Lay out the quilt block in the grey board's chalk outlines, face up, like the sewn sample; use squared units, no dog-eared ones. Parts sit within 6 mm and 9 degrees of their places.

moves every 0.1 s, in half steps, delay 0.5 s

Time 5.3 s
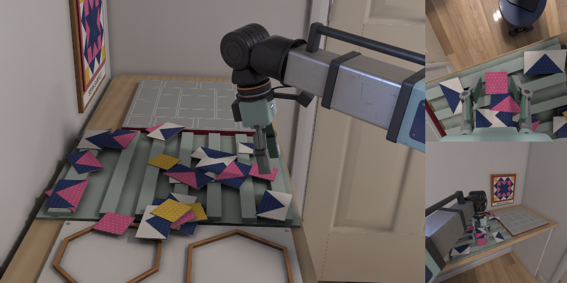C526 R534616464525596493470500405058e538563453

hold
R500500500500500500489
hold
hold
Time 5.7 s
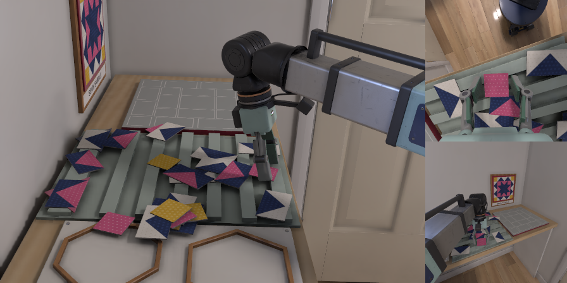C526 R534619465524597493470500405058e539565453

hold
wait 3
R500500500500500500496
hold
hold
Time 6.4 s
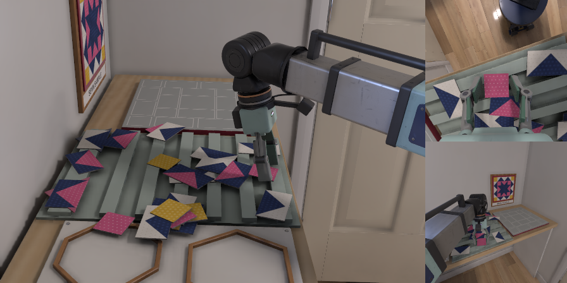C526 R534619465524597493470500405050e539565453

R498488508
R495474520500498500500
R489464547499494497500
R485462574499490497500
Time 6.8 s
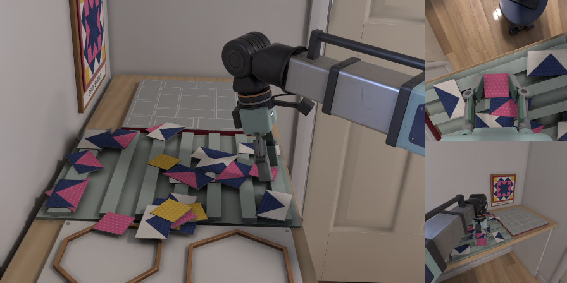C526 R534619465524597493470500405050e539565453

R478466603498488495500
R475472624498486495500
R473480636498484495500
R470486642498484495500
R471492644500484496500
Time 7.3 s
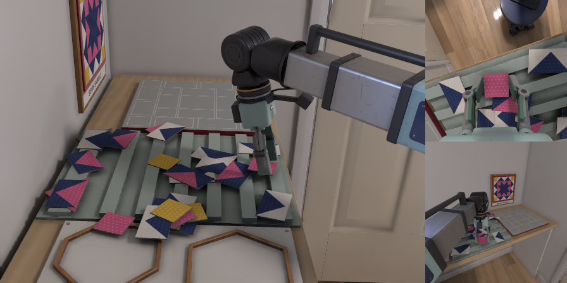C526 R533615469525597493472500404050e537561458

R469496643500484496500
R471502644500482496500
R469506643500482496500
R471512644500484496500
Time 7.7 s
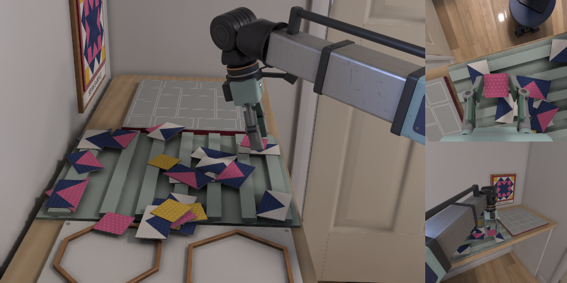C526 R529610488528596494479500402050e530558477

R471518640500484496500
R475524624500486496500
R479528601500488496500
R486526566
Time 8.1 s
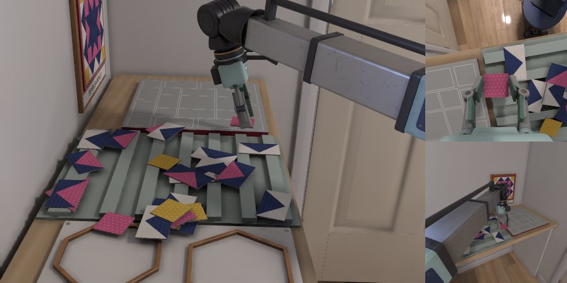C526 R524610508530595496487500401050e524558492

R492522539
R497514517500498500500
R501508507
hold
